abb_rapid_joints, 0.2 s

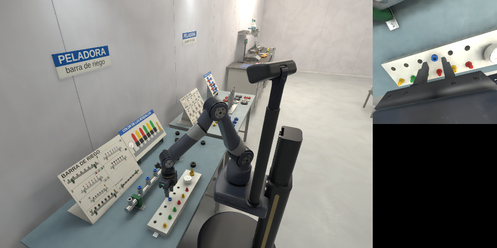R joints -46 35 93 0 52 46, 361 312 85, 0 0 -100, 0 -100 0, 35. Torso joints 505. Base. Camera -69 985 925, 38 -80 -47, -90 -43 -1
MoveAbsJ [-46.0,34.9,92.6,0.0,52.3,46.0], vmax, fine, tool0;
g_MoveTo 35.0;
Set_torso [505.4];
Set_base [0.0,0.0,0.0];

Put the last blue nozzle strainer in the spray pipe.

MoveAbsJ [-46.3,36.6,93.4,0.3,49.7,46.1], vmax, fine, tool0;
